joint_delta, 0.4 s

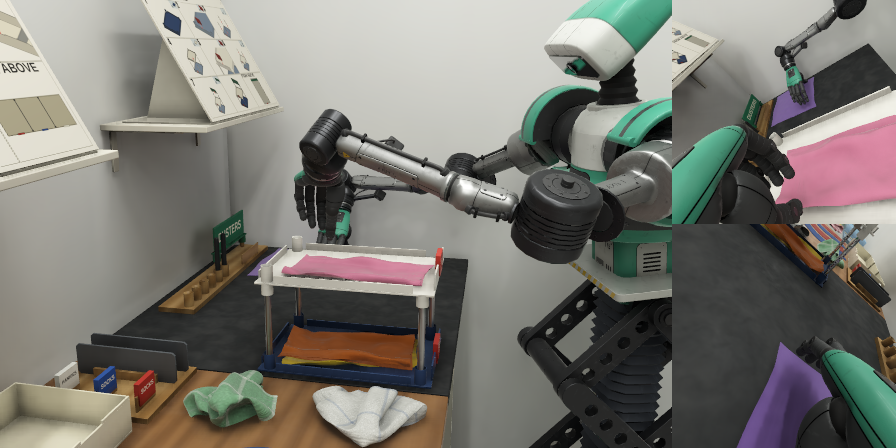R joints 50 42 -5 35 70 -96 -102, 504 -487 20, 0 1 -100, 29 96 1, 96, tips 15 -36 107, 21 129 107, 4 130 108, -13 131 104, -31 125 83. L joints 84 38 -62 74 115 -78 -54, 558 95 270, 0 -21 -98, -4 98 -21, 21, tips 15 -29 124, 21 -64 125, 4 -65 125, -13 -65 122, -28 -67 109. Torso joints 270. Base. Camera 604 1191 556, -5 -97 -25, -100 5 0

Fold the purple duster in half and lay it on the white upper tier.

R503491518490477499492500t500500500i500500500m500500500r500500500l500499501 L500500500500500500500499t500500500i500499500m500499500r500499500l500499500 B500500500
